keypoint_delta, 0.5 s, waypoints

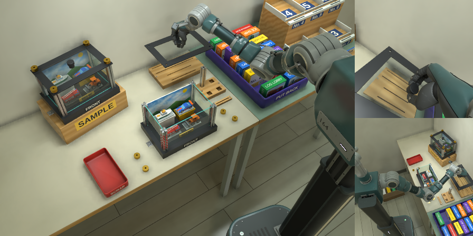R 9 920 1177, -3 100 -1, -56 -1 83, 16, tips 14 30 124, 24 61 125, 6 60 125, -10 43 56, -22 42 51. Base. Camera 1130, 0 78 63, 100 0 0

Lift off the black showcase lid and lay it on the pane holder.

R497617511495500514512501489t502519494i498489496m499490496r500500500l501499500 B500500500
